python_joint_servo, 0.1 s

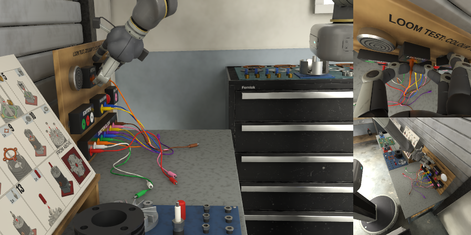R joints -40 42 -29 110 46 -10 55, 739 95 255, 69 -16 -71, 15 -92 35, 5, tips 0 -17 160, 30 95 176, 0 11 160, -30 101 174. Torso joints 902. Base. Camera 274 1131 411, 22 -94 -24, -97 -22 -3
arm.servo_j([-0.696, 0.740, -0.511, 1.927, 0.799, -0.178, 0.960])
arm.gripper.move(0.005)
arm.move_thumb(0.000, -0.017, 0.160)
arm.move_index(0.030, 0.095, 0.176)
arm.move_middle(0.000, 0.011, 0.160)
arm.move_ring(-0.030, 0.101, 0.174)
torso.move(0.902)
base.move(0.000, 0.000, 0.000)

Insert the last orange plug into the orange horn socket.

arm.servo_j([-0.699, 0.738, -0.514, 1.930, 0.800, -0.178, 0.960])
arm.gripper.move(0.015)
arm.move_thumb(0.000, -0.022, 0.159)
arm.move_index(0.030, 0.109, 0.168)
arm.move_middle(0.000, 0.018, 0.160)
arm.move_ring(-0.030, 0.112, 0.167)
